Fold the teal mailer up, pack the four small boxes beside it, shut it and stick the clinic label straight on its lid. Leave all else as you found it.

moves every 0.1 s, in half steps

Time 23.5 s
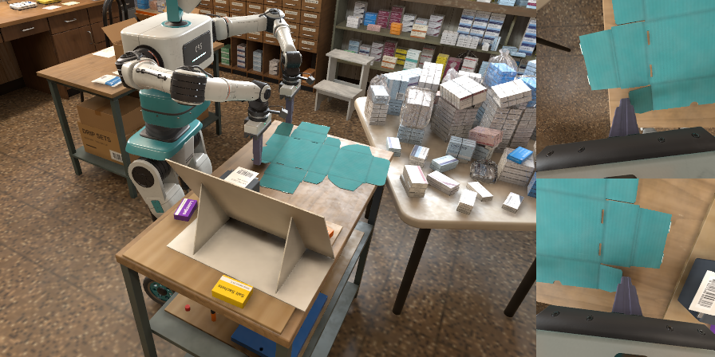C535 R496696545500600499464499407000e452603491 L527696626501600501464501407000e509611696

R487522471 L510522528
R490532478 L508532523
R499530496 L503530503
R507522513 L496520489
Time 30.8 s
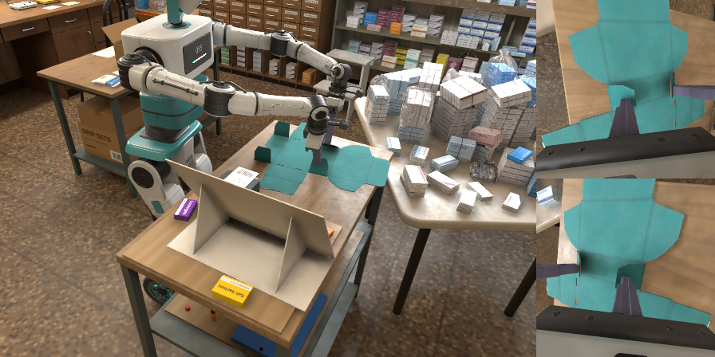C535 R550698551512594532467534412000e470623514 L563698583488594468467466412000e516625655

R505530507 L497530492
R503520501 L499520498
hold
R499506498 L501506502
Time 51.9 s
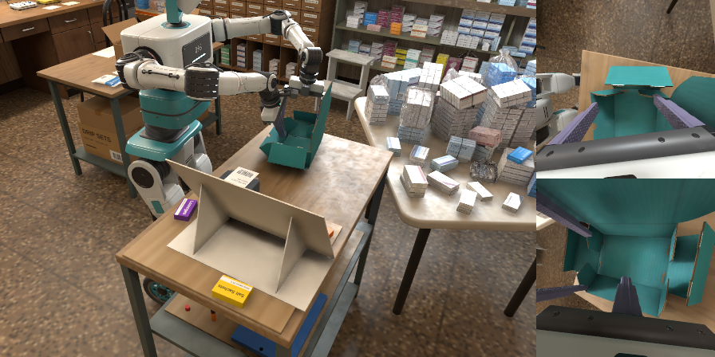C535 R516686579526592530472537411000e459602499 L536684604491599504598510484127e516607671

R397490462485500518500e468462475
R412498449483500519500
R442504444485500518500
R473510448486500515500
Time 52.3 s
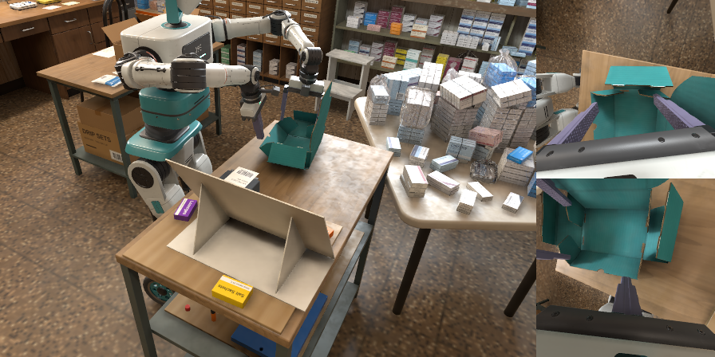C535 R498684569516597520469524408000e452596494 L536684604490599504598510484127e516607671

R506522462
R528528477
R536514487499500503500
R536498489
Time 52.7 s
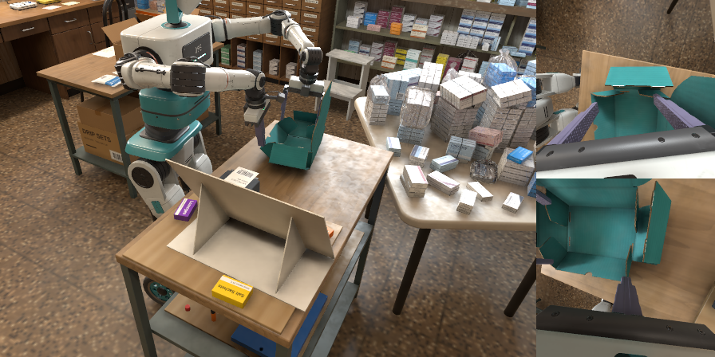C535 R502687563511598516468519407000e453599494 L536684604490599504598510484127e516607671

R538498489
R538500487
R538506487
R540512486e510502509
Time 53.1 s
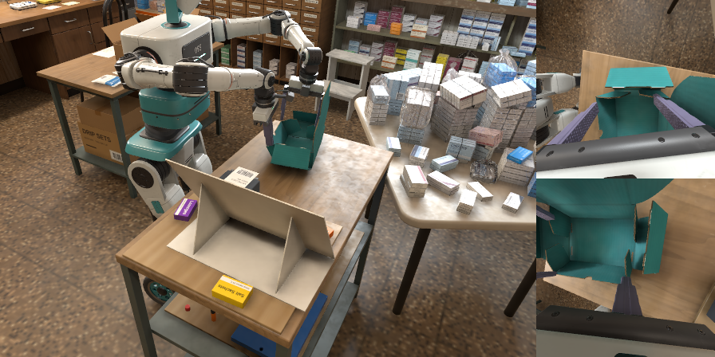C535 R508685561512598517468519407000e454599494 L536684604490599504598510484127e516607671

R538518487
R531522487
R518522491
hold
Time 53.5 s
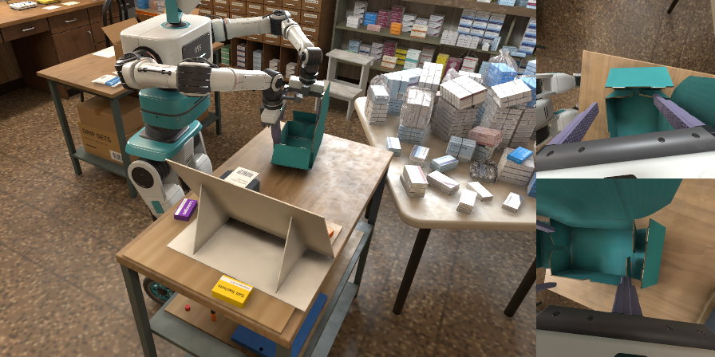C535 R514686560512598517468520407000e456600496 L536684604490599504598510484127e516607671

hold
hold
L502534506496504495500
L503542508493506479484
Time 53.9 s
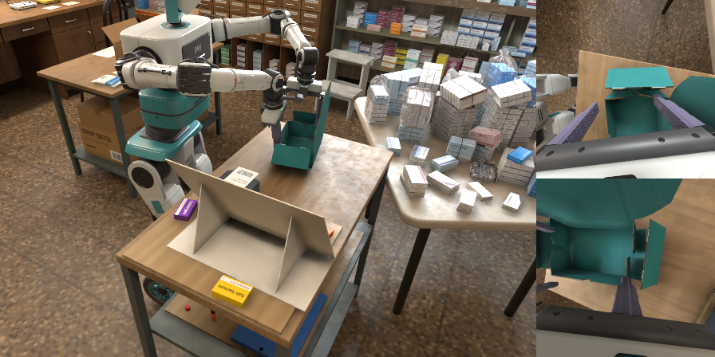C535 R514686560512598517468520407000e456600496 L536686605498600501598502483127e516607673

L501544508492504477500
L501540504494502483472
L509532501
R501518496 L504524501501502508500
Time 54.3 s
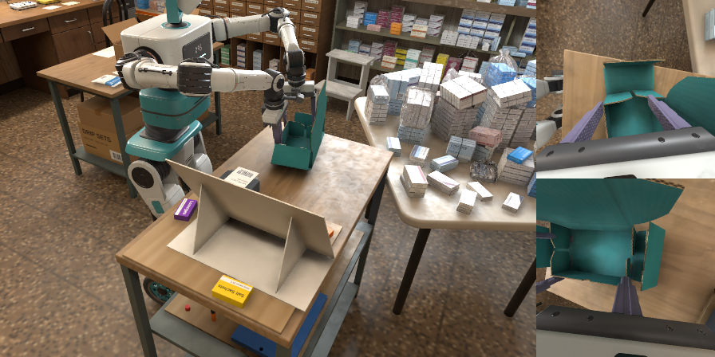C535 R515685559512598517468520407000e456600496 L537688605513599496597486481101e514607679

R495510498 L513522500
R493494498499498503510 L515520499
R480468492503498501507 L513520500
R464450483506496500523 L506520500
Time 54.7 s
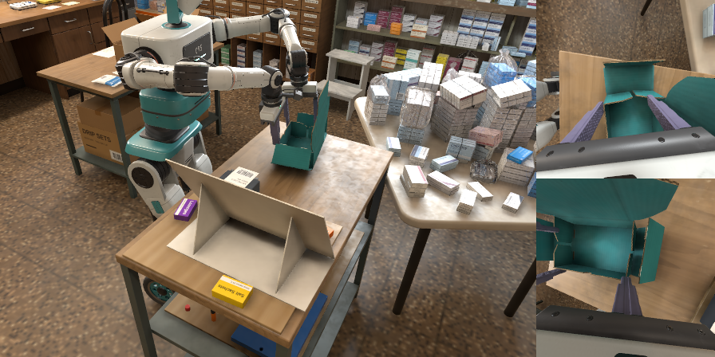C535 R512681558512598518469521407000e454599494 L539688604513599496597487480100e514607679

R447460457514494497500 L499522498
R434486432521490495540 L497522499
R452512411527492493540
R483532404528496494540e399552442
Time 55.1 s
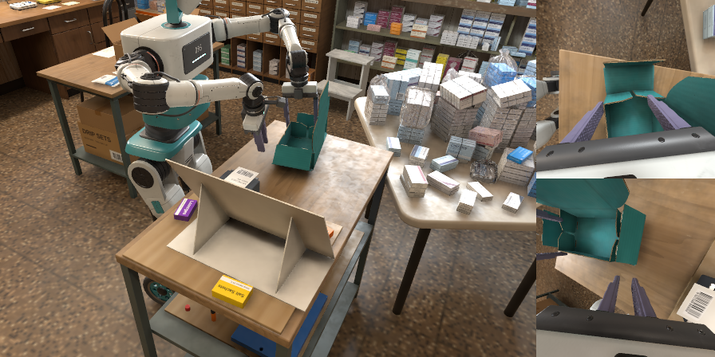C535 R500679542516592535476538411038e432603478 L539688604513599496597486481100e515607678

R534540422523498498532e465542479
R578540445518498502513e533536509
R591534470512498504500
R583526483507500502500
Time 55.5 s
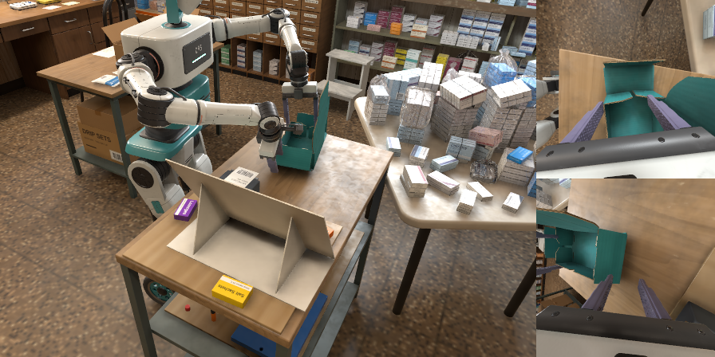C535 R515686531514587547476549416058e434612477 L539688603513599496597486481100e515607678

R561516491503500501500
R537510497503500501500
R519506500
hold
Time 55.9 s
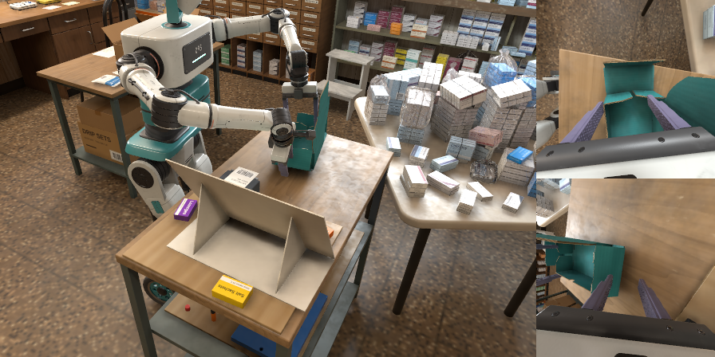C535 R522688530514586548476550417058e441615481 L539688603513599496597486481100e515607678

hold
hold
hold
hold
R506504498
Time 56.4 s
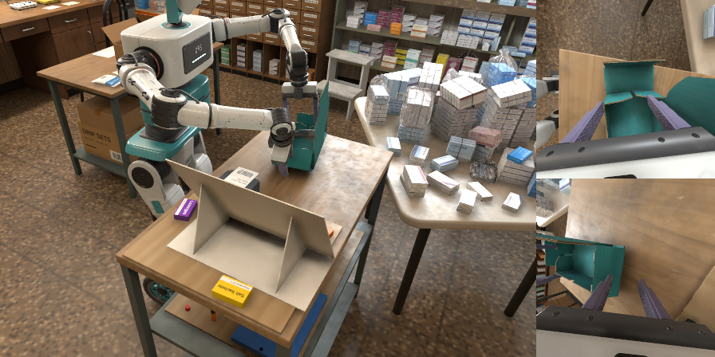C535 R522688530514587548476550417058e441615481 L539688603513599496597486481100e515607678

hold
R504504501
hold
hold
hold
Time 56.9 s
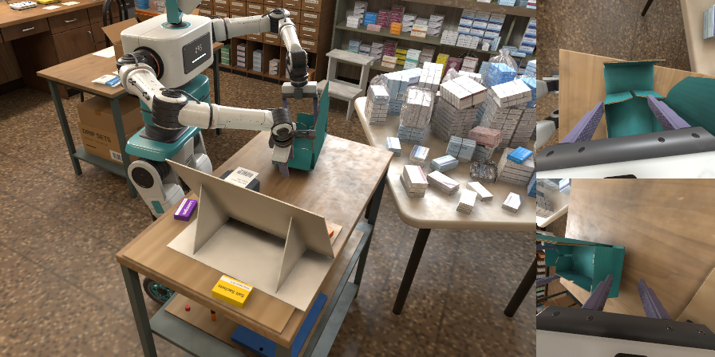C535 R522688531514586548476550417058e441615482 L539688603513599496597486481100e515607678

L496520495
L495520491
L495522491
L496522495501500508500
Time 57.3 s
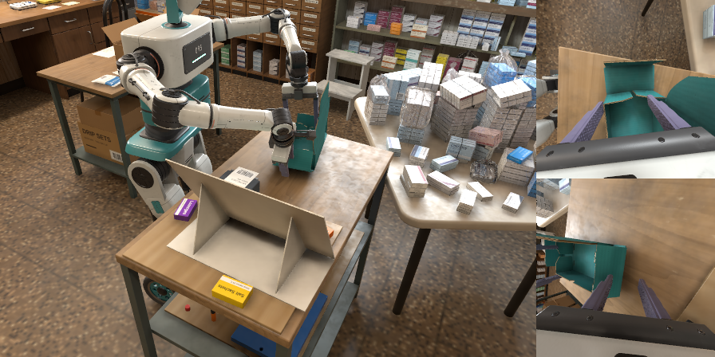C535 R522688531514587548476550417058e441615482 L539688602513599497597486482100e515607677

hold
hold
R513510506506502498500
R522516514513502495500
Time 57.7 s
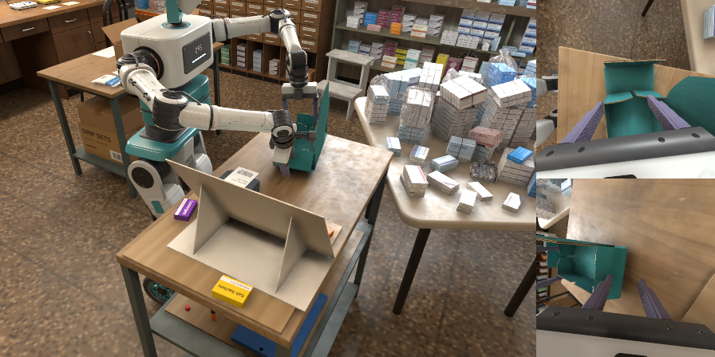C535 R524690532516584552476554420058e442618482 L539689602513599497597486482100e515607676

R522510526518502496500
R518498538518500496500
R516492545
R514492546504500499500
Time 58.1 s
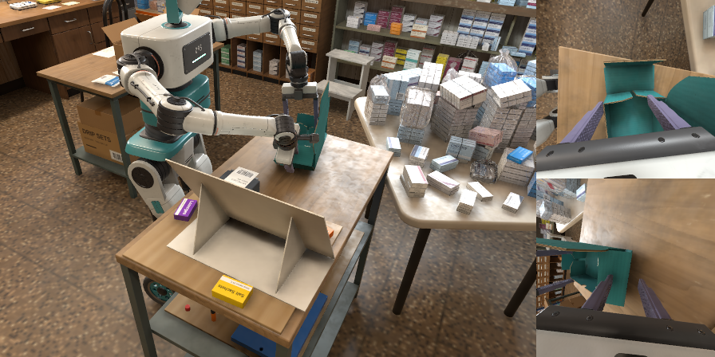C535 R527688540518579559478561424058e444620483 L539689602513599497597486482100e515607676

R514490546e522488514
R516490545 Le502504493
R516494545
R516500545500500500496
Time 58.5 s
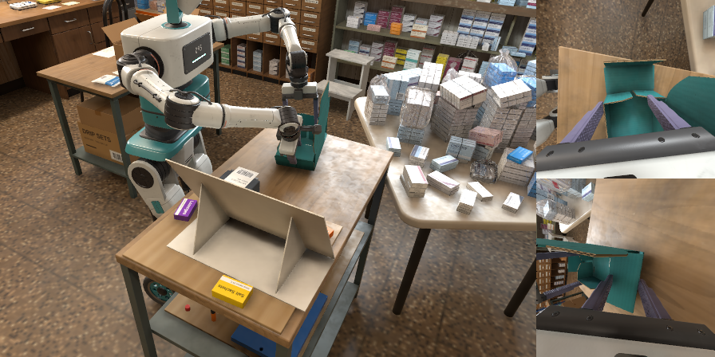C535 R530686550518579559478561424059e448618486 L539689602513599497597486482100e515606676

R515502543498500501500
R513506538494500502487
R511516526484502497500
R508522516469502492491
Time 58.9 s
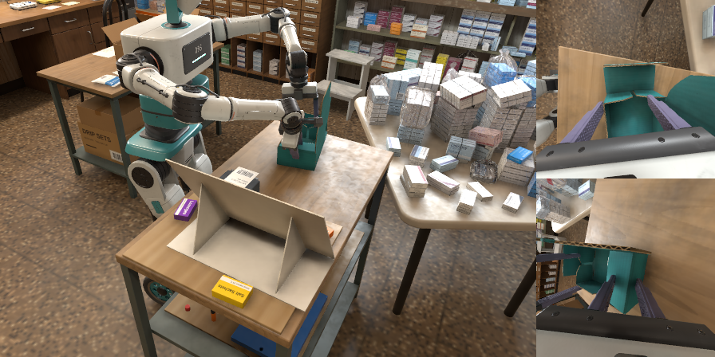C535 R532688555519584550477553418039e453616490 L539688602514599497597486482100e515606676

R505528509456504490500
R505526507447506487495
R505530502445508481500
R506530500448510478500
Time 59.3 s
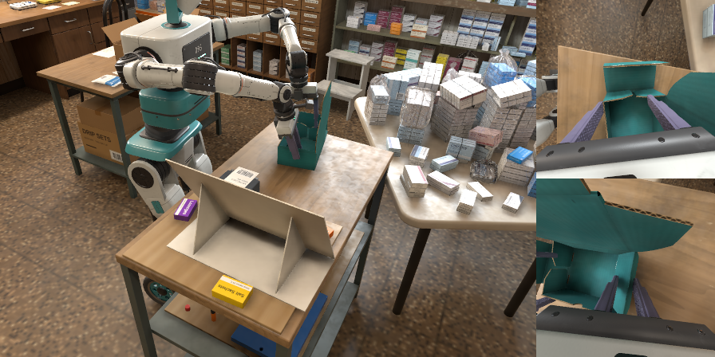C535 R533692555532594512477519405033e459600500 L539688602513599496597486481100e515606676

R507530495456512477500
R508530493462512475504
R507530491469512477500e532516548
R507528491476510479500e524536525
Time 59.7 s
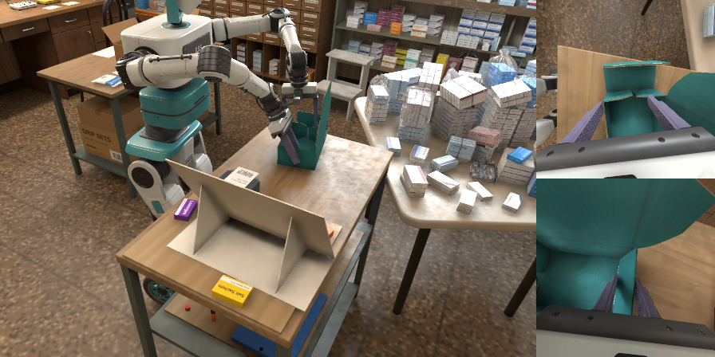C535 R534697554547586483470497405037e467596514 L539688602513599496597486481100e515606676

R506524492482510485500e523534530
R503518490482508491478
R500510487485498499500
R498510488489490504490
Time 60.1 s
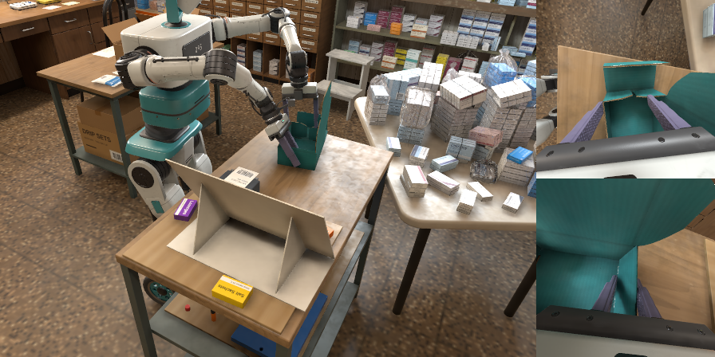C535 R534700553552581473471488405033e470599519 L539688602514599496597486481100e515606676

R496508489493492505490
R499506492497498503490
R503506497494502502490
R501504497494504502471
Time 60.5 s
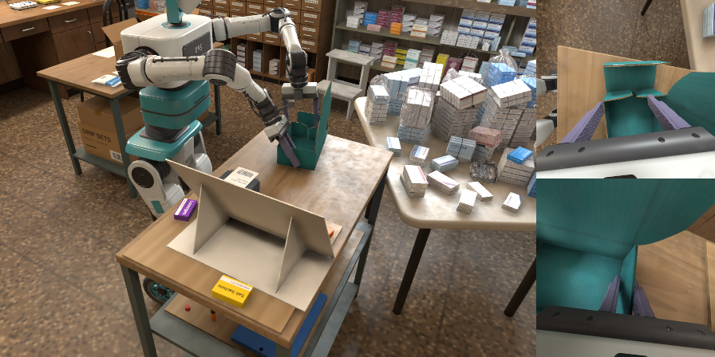C535 R533700552552581474472488405020e470599518 L539688602514599496597486481100e515606676

hold
hold
R503508497497504499500
R502508495504504499500
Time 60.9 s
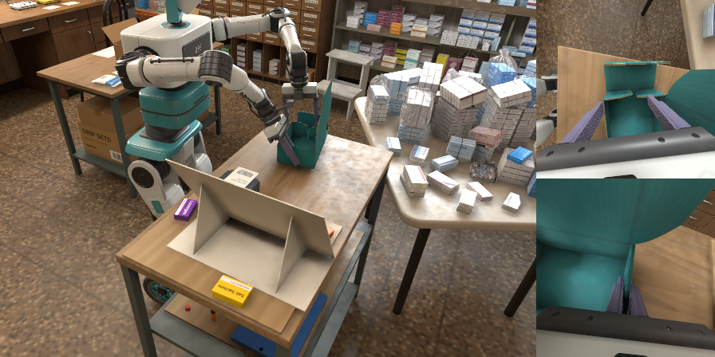C535 R533699552554582481473495404009e468599514 L539688602514599496597486482100e515606676

R502508495504504499500
R501504496506504498500
R501502496504502499500
R501500496
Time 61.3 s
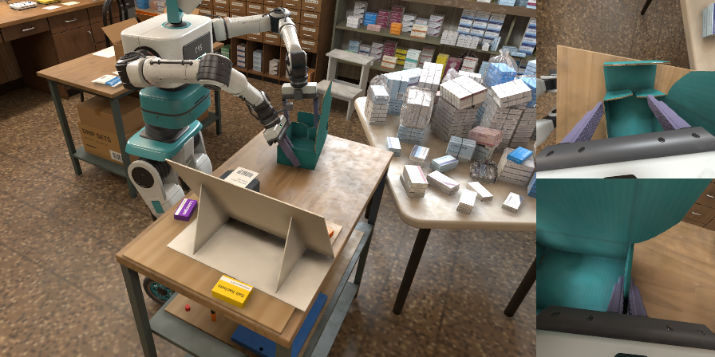C535 R533700552555582483471499404008e467600511 L539689601514599496597486481100e515606676

R501500496
hold
hold
L502502499500500500500
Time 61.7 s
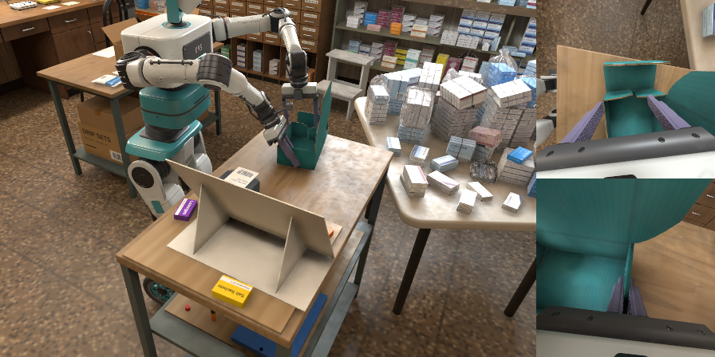C535 R533701552555582483471499404008e467600511 L539689601514599496597485481100e515606676

hold
hold
hold
hold
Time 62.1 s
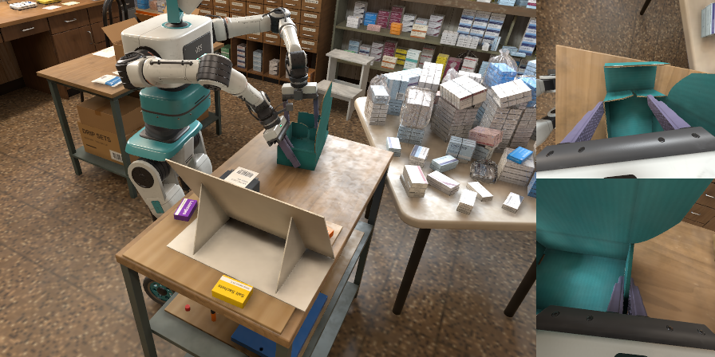C535 R533700551555582482471499404008e467600511 L539689601514599495597485481099e515606676

L500502500501500502522
hold
hold
L500502500
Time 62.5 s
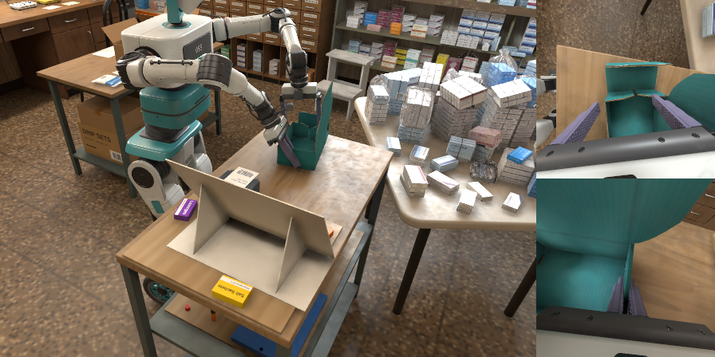C535 R533700551554582482470499405008e467600511 L539689601514599496597486481121e515606676

L498500501501500502500
L491496505503500508500
L486490507
L491480505
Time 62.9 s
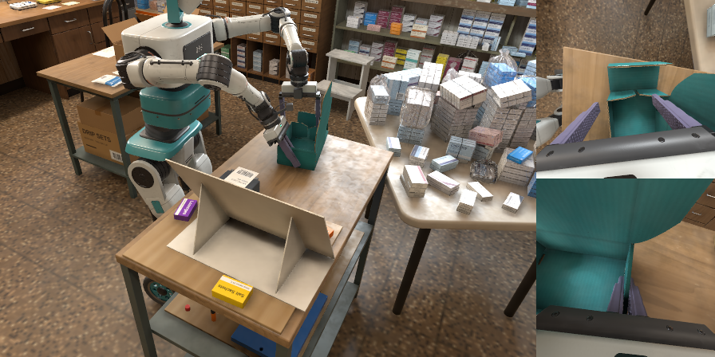C535 R533701552555582483471499404008e467600511 L537687602510599497598489481121e515606676

L496466501501502502486
L500446489498512501500
L502434476496526499460
L502440457493546498460
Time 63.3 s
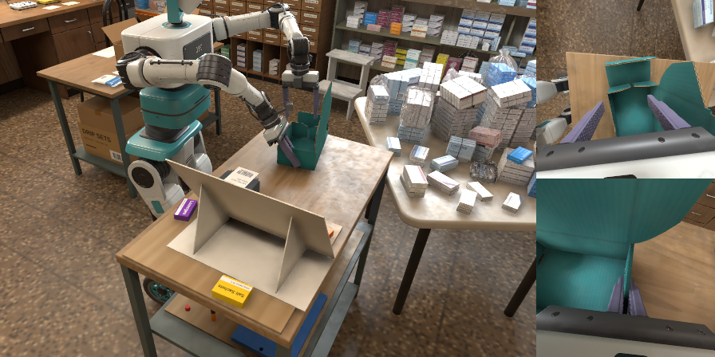C535 R533700551555582483471499404008e467600511 L538675599510599493594488467089e514602677

L501450442491564499460
L501458436491572499460
L503462435490572497460
L502470434488572496460
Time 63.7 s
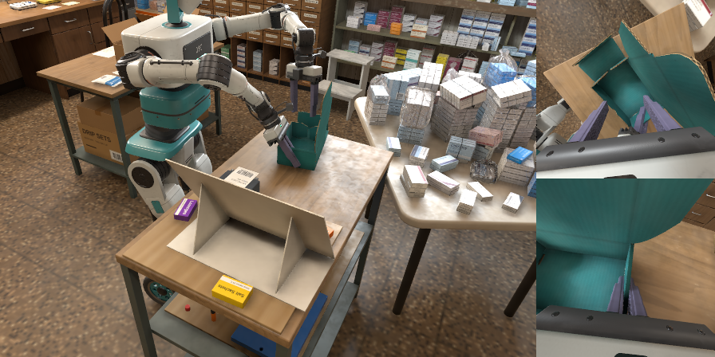C535 R533700551555582483471499404008e467600511 L538666585504598482564483425071e515601670

L502482434487572494500
L503494435485572488460e504510469
L503502435484570484460
R500500500 L503508437484570484500
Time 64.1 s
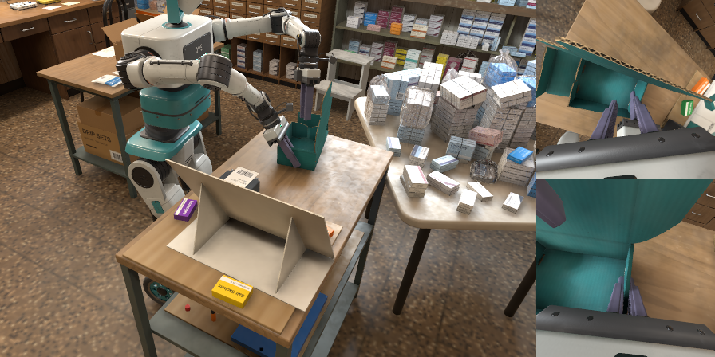C535 R533700551555582483471499404008e467600511 L538664570500596470514471405026e516604663

L502516440484568484500
L500524447485560486500
L499532456488546489500
L498548458494526494500
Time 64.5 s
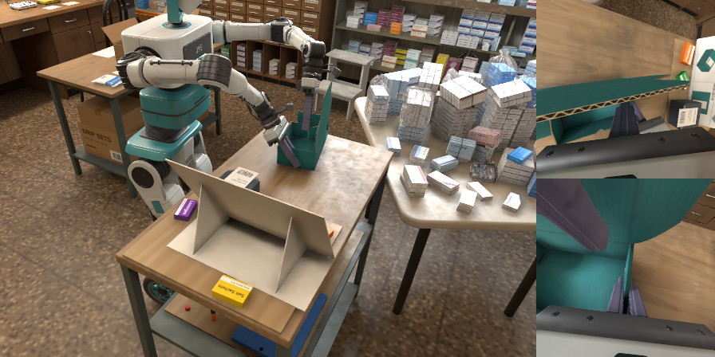C535 R533701551555582483471499404008e467600511 L538672558493592462473462412000e516613654

L497560463
L498562469
L496552478
L498530488
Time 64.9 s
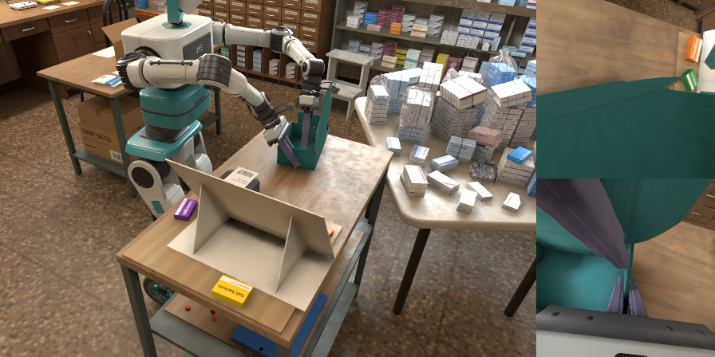C535 R533701551555582483471499404008e467600511 L537683553494592463472462412000e516618649

hold
hold
hold
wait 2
L496498501
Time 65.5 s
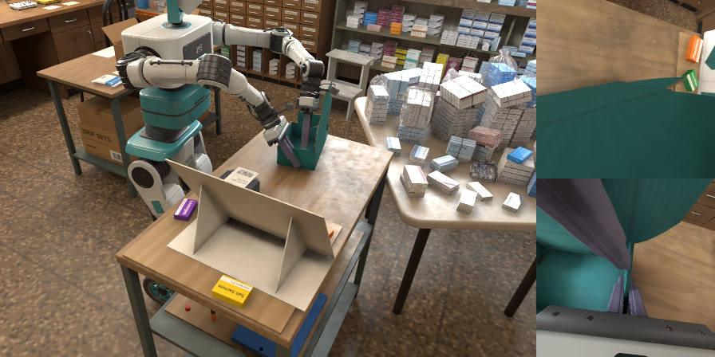C535 R533701551555582483471499404008e467600511 L537683553494592462472462412000e516618649

hold
L498498501
hold
hold
R500500500502500499504 L499502498
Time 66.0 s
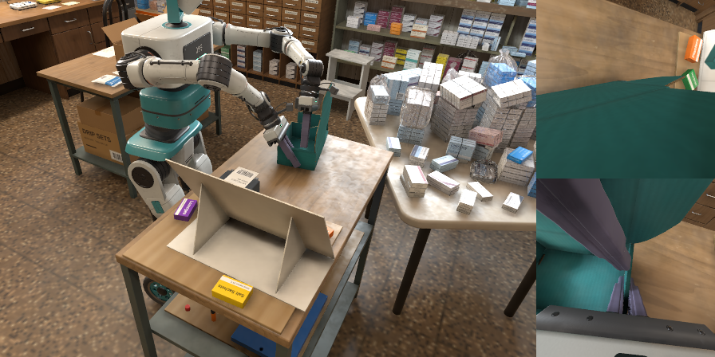C535 R533701551555582483471499404008e467600511 L537683553494592462472462412000e516618649

R500504500 L497512497
R500508500500500500500 L496522495
R500514500498500501500 L497526499
R500520500496500501500 L501528502
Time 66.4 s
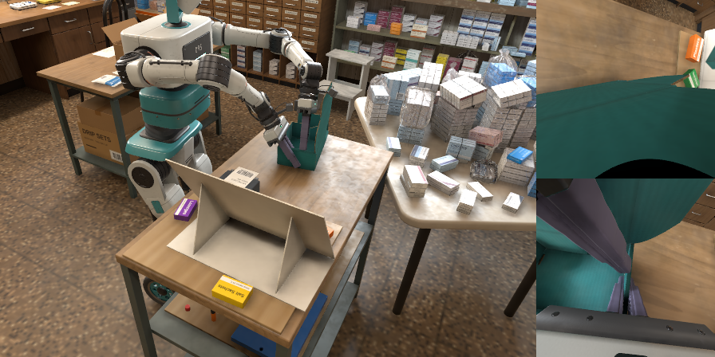C535 R533701551555582483471499404008e467601511 L536685552494592461472461412000e516619649

R500528500496500501500 L501536502503500501500
R500534500494500502500e508528506 L501542504
R500538500e510540505 L501546504
R500540500494500502500e508536504 L502548506
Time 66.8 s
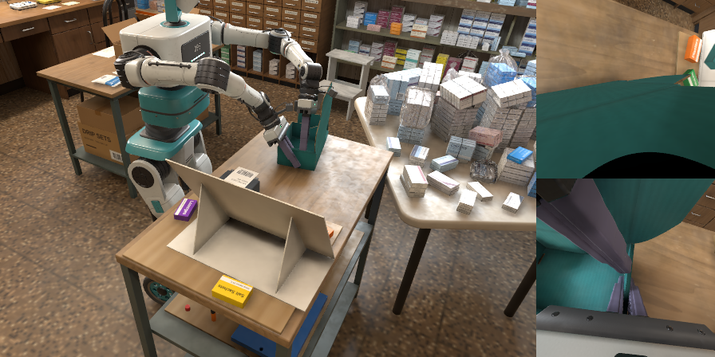C535 R533701551555582483471499404009e467603510 L536685552494591460473460413000e516620649

R500542500e510532511
hold
hold
hold
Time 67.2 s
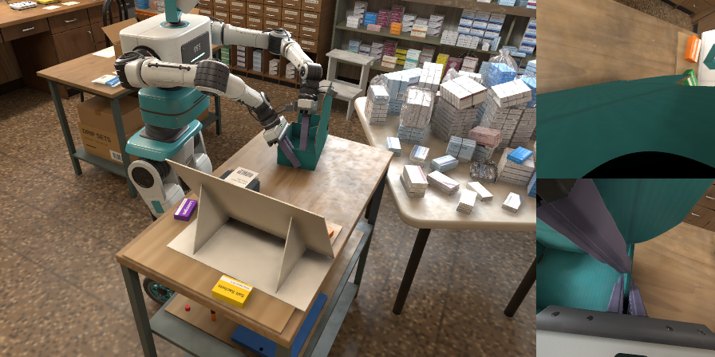C535 R534701551555582483471499404009e467604509 L536685552494591459473459413000e516621650

R500544500491500503500 L502554506
R500546500489500504500 L502558506
R500548500489502504500 L502558506
R500548500489502504504
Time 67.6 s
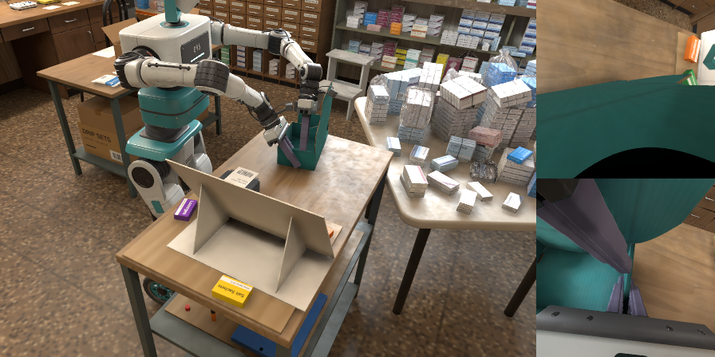C535 R534701551555581482472498404009e467604509 L536685552494591459473459413000e516621650

hold
hold
hold
hold
R500550500487502505490 L502562506
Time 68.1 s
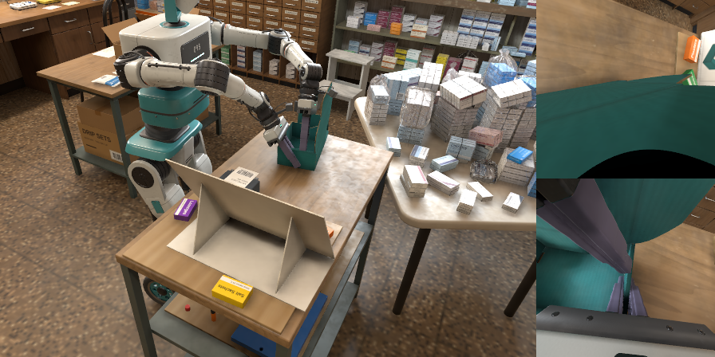C535 R534701551555581482472497404009e467604509 L536686552494591459473459413000e516621650

R500554500483502506500 L502566506
L502568506
hold
hold
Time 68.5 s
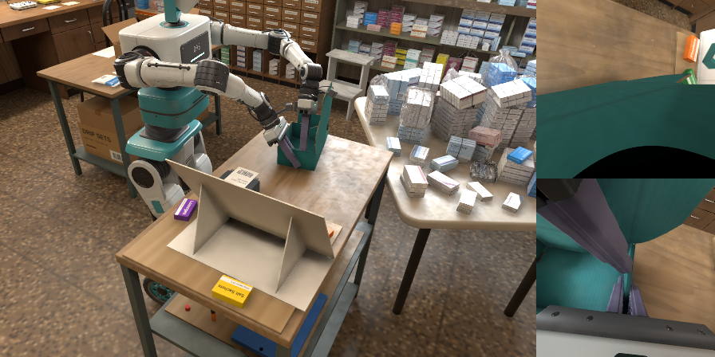C535 R534701551556581482473497404009e467604509 L536686552494591458472458414000e516621650

R498554501484504508500
hold
hold
hold
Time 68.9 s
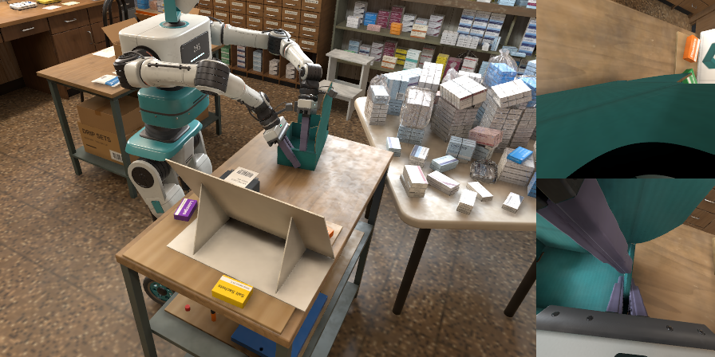C535 R534701551556581481473497404009e467604510 L536686552494591458472458414000e516621650

hold
hold
hold
hold
